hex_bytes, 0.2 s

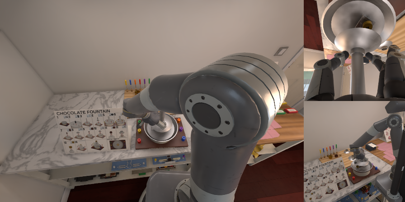R 60 600 420, 52 80 31, -49 -2 87, 50, tips 0 -29 176, 30 106 172, 0 45 179, -30 96 175. Base. Camera 782, 0 71 70, 100 0 0

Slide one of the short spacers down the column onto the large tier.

7FB81171D8008008008FB8007BF8018008247DF8007EC8008008807B3800800800
